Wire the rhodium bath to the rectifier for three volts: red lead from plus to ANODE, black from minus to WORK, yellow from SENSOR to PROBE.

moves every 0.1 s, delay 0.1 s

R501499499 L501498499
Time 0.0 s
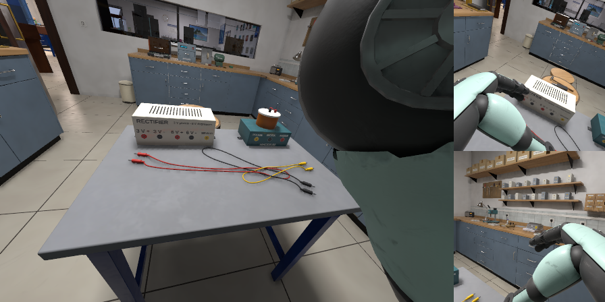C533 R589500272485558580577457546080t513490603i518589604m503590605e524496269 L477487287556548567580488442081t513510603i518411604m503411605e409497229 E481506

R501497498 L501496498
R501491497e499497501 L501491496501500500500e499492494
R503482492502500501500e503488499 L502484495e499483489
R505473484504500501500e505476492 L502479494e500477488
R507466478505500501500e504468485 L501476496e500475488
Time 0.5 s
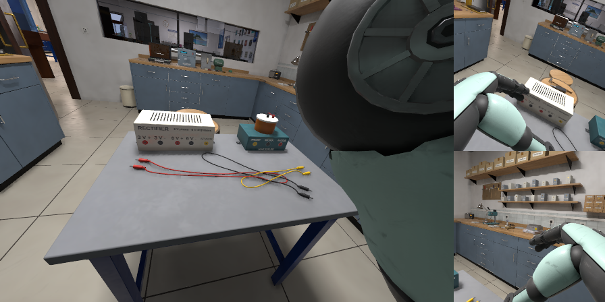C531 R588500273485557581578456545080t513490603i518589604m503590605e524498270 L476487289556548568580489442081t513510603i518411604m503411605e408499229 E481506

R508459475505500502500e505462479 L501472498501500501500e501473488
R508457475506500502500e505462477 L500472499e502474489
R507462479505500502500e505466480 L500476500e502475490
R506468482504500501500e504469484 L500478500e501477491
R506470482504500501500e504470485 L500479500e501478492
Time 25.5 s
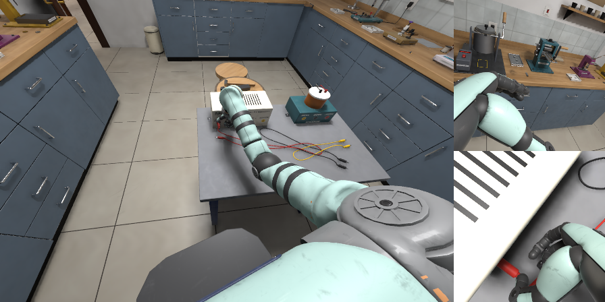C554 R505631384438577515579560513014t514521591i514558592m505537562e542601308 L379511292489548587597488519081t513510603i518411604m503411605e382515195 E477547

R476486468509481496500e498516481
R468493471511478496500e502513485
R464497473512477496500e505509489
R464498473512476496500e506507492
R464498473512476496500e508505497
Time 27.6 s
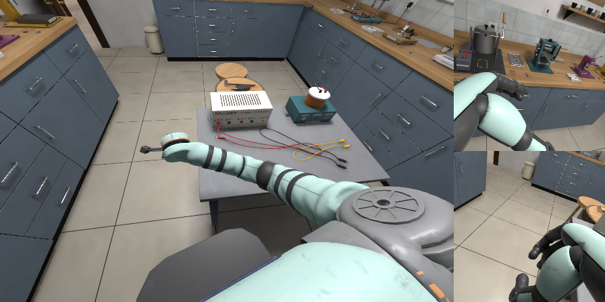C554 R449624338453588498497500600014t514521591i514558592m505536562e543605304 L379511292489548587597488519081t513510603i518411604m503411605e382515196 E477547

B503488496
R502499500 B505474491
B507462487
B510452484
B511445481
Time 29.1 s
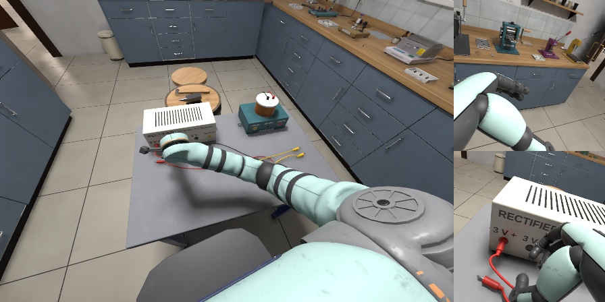C555 R449624337453588498497500600014t514521591i514558592m505536562e541605303 L379510292489549587598489519081t513510603i518411604m503411605e380515194 E477547

hold
hold
hold
hold
hold
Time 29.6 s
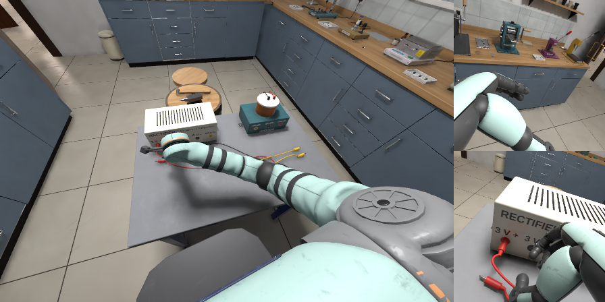C554 R449624338453588498497500600014t514521591i514558592m505536562e542605304 L379511292489548587598488519081t513510603i518411604m503411605e381515195 E477547

R500505499
R501513499
R501521499
R501525499
R500522498
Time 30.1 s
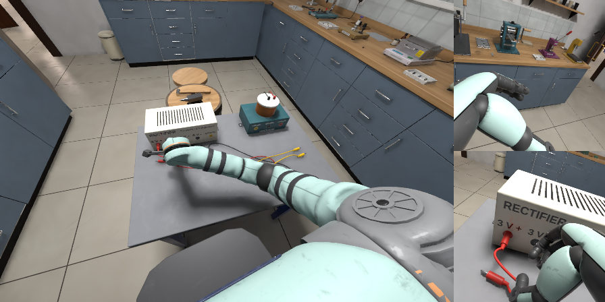C554 R449630338453588498497500600014t514521591i514558592m505536562e544606303 L379511292489548587597488519081t513510603i518411604m503411605e382515196 E477547

R500515498
R501507499
R501501499
hold
hold
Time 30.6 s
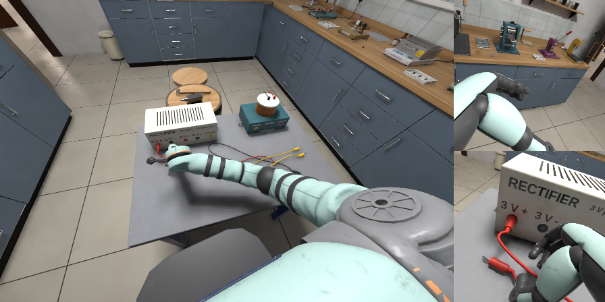C554 R449638337453588498497500600014t514521591i514558592m505536562e544608301 L379511292489548587597488519081t513510603i518411604m503411605e382515196 E477547

hold
hold
R502498500
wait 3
R493504501500500499500e490495504
R484509502500501498500e480492503
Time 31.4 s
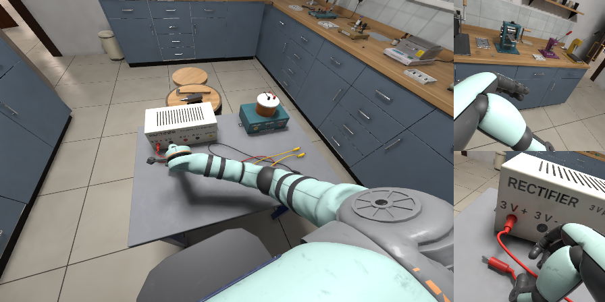C554 R449638337453588498497500600014t514521591i514558592m505536562e544608301 L379511292489548587597488519081t513510603i518411604m503411605e382515196 E477547

R482512502501501498500
R485513502501500498500
R492512501
R497509499
R501505499
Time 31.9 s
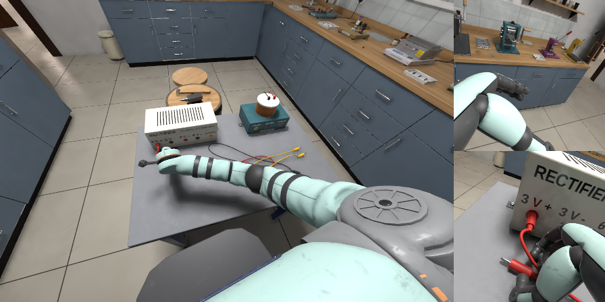C554 R441645338456590499497500600014t514521591i514558592m505536562e535605301 L379511292489548587597488519081t513510603i518411604m503411605e382515196 E477547

hold
R501499500
hold
Rt500502500i500497500
Rt501505500i501494500
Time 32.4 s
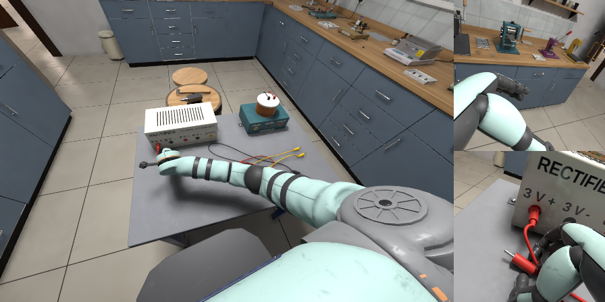C554 R441647338456590499497500600014t514521591i514558592m505536562e535605301 L379511292489548587597488519081t513510603i518411604m503411605e382515196 E477547

hold
Ri501494500
Ri500494500
Rt500501500i500494500
Rt500502500i501494500
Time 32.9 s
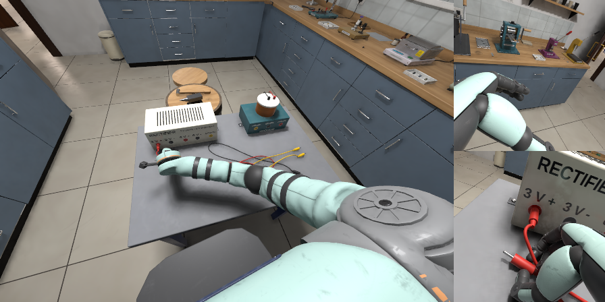C554 R441647338456590499497500600005t515526591i515551592m505536562e535605301 L379511292489548587597488519081t513510603i518411604m503411605e382515196 E477547

Rt500499500i501499499
Rt501507496i502492495m500500499
Rt502515492i503485490m500500497
R501497499t503520488i504481486
R501491499t502519489i503482487m500500497
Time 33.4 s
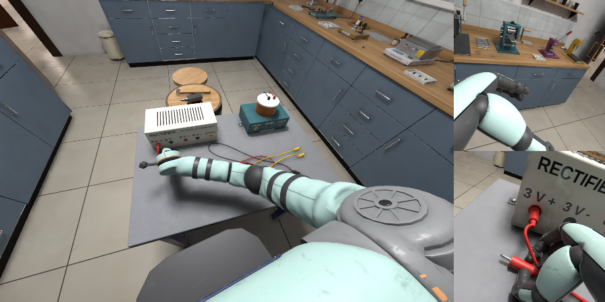C554 R441647338456590499497500600002t515527590i516546591m505537561e535605301 L379511292489548587597488519081t513510603i518411604m503411605e382515196 E477547

R501483500500501500500t502520489i504482487m500500497
R503472500499503500500
R507465500497505500500m500500497e499497503
R522471504496509501500t502520488i504481486e510501503
R539481508495512503500e524507502
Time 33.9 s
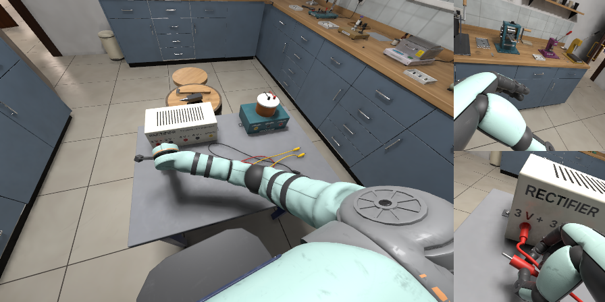C554 R442636338456590499502502600001t515528590i516546592m506537557e535604302 L379511292489548587597488519081t513510603i518411604m503411605e382515196 E477547

R549490510495512504500m500500498e533512499
R553497511495512504500e536513494
R554499511494513504500e535512491
R553500510494513503500t503521487i505480485m500501498e534510490
R553500510495513503500e533509490
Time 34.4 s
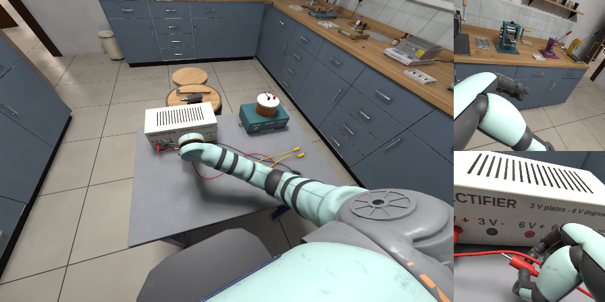C554 R467631344450586501524513596001t515528591i516546592m506537554e552611299 L379511292489548587598488519081t513510603i518411604m503411605e382515195 E477547

R553500511495513504500e533507489
R553500511495512504500e532505488
R553499511495512504500e531502488
R553500510494513504500e530501489
R553500510494513503500e529499489
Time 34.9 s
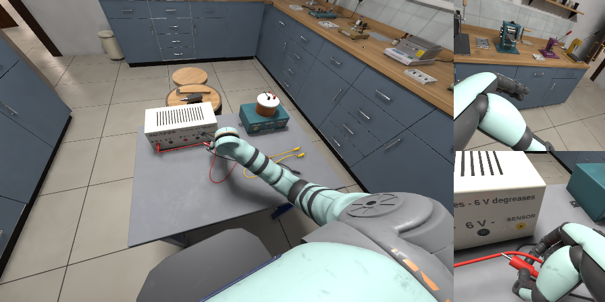C554 R495631350444583505544525586001t515528591i515546593m506538553e571614293 L379511292489548587597488519081t513510603i518411604m503411605e382515195 E477547

R553499511495512503500
R553499511495512504500
R553500510495513504500
R553499510495513503500
R553499510494513503500e524492492
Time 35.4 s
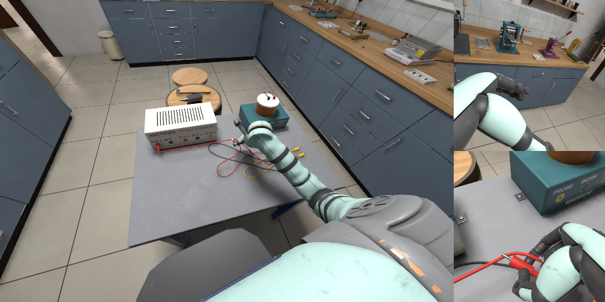C554 R524632357439579510560538570001t515528591i515545593m506538553e587613286 L379511292489548587597488519081t513510603i518411604m503411605e381515196 E477547

R553500510494513503500
R553499511495513504500
R552499510495513504500
R552499510495513503500
R552499510495512503500
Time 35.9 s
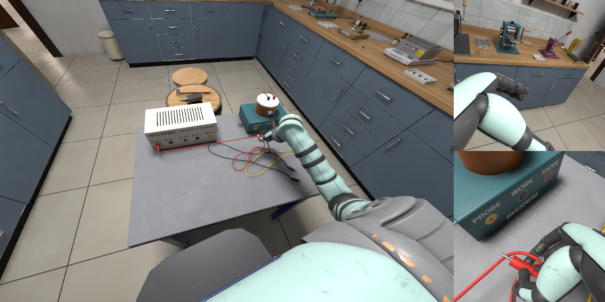C554 R552632363437576517572549549001t515528591i515545593m506538553e599609281 L379511292489548587598488519081t513510603i518411604m503411605e381515196 E477547

R552499510495512504500
R552500511495513504500
R548504513495512503500
R544508516496511502500t503524485i505481482
R534513516t504527483i505481480
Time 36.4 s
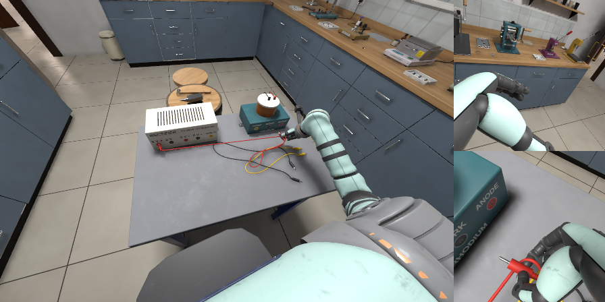C554 R578633370435572523576559528003t514524593i516542594m506538553e606604282 L379511292489548587597488519081t513510603i518411604m503411605e383515196 E477547

R516515515t507524486i504485485
R506510509i503488488
R504501502500501499500t508520489
hold
R505498499t508520488
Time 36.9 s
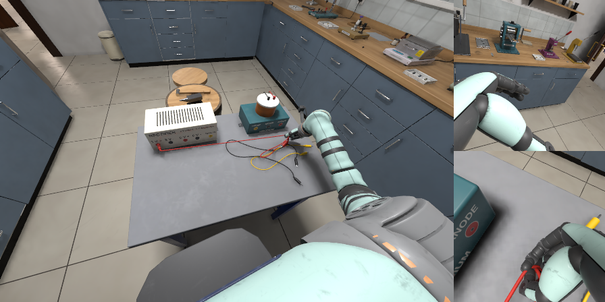C554 R584639376436573526577560522000t509532589i517535589m506538552e604603285 L379511292489548587597488519081t513510603i518411604m503411605e382515195 E477547

hold
hold
hold
hold
hold
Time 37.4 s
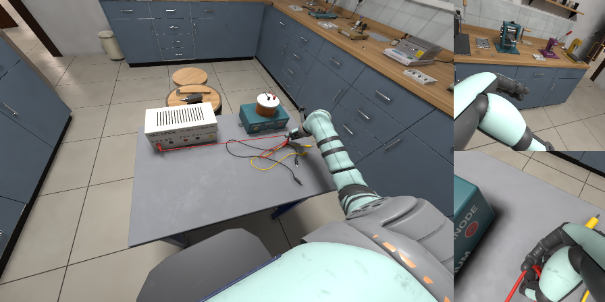C554 R584639376437573526577560521000t509532590i517535589m506538552e604603285 L379511292489548587597488519081t513510603i518411604m503411605e382515196 E477547

hold
hold
hold
R504499500
hold
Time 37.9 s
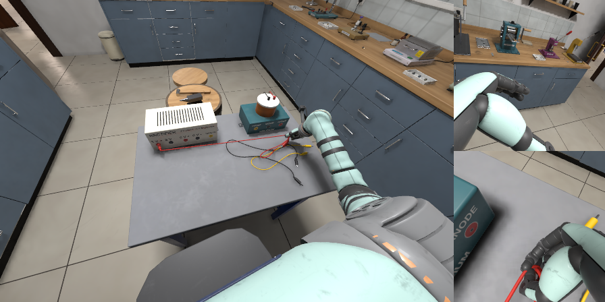C554 R584638376437573526577560521000t509532590i517535589m506538552e604603285 L379511292489548587597488519081t513510603i518411604m503411605e382515196 E477547

hold
hold
hold
hold
hold
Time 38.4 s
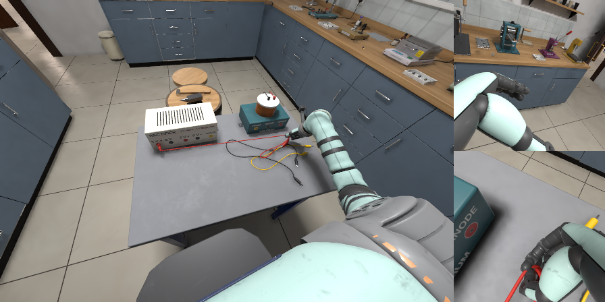C554 R584638376437573526577560521000t509532590i517535589m506538552e604603285 L379511292489548587597488519081t513510603i518411604m503411605e382515196 E477547

hold
hold
hold
hold
hold
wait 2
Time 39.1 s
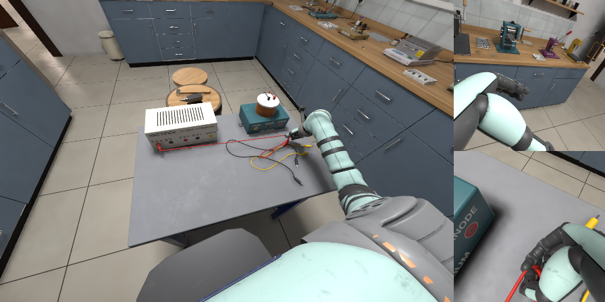C554 R584638376437573526577560521000t509532590i517535589m506538552e604603285 L379511292489548587597488519081t513510603i518411604m503411605e382515196 E477547

hold
hold
hold
hold
hold
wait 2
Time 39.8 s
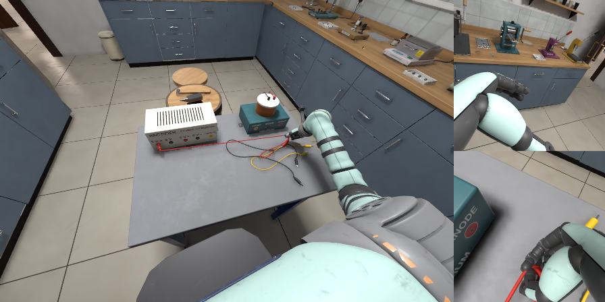C554 R584638376437573526577560521000t509532590i517535589m506538552e604603285 L379511292489548587597488519081t513510603i518411604m503411605e382515196 E477547

hold
hold
hold
hold
hold
hold
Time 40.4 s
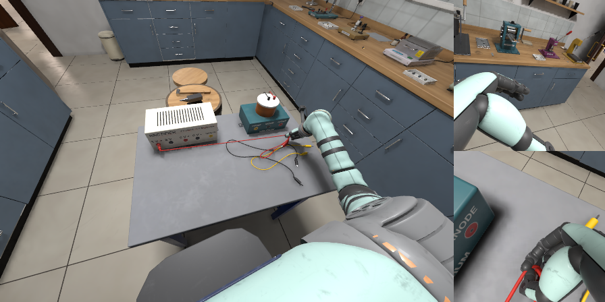C554 R584638376437573526577560521000t509532590i517535589m506538552e604603285 L379511292489548587597488519081t513510603i518411604m503411605e382515196 E477547

hold
hold
hold
hold
hold
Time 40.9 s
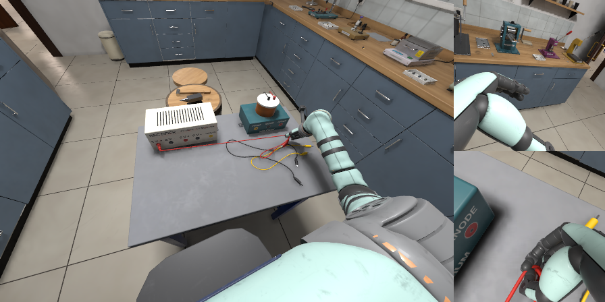C554 R584638376437573526577560521000t509532590i517535589m506538552e604603285 L379511292489548587597488519081t513510603i518411604m503411605e382515196 E477547

hold
hold
hold
R503502495
R502504490
R501505488
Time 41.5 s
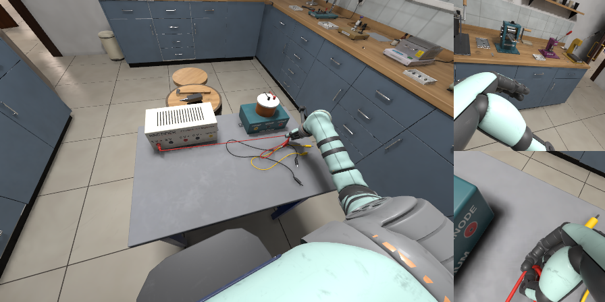C554 R585639375437573526577560521000t509532590i517535589m506538552e604603284 L379511292489548587597488519081t513510603i518411604m503411605e382515196 E477547

R500506487
R499506487
R499505488
R499502493
hold
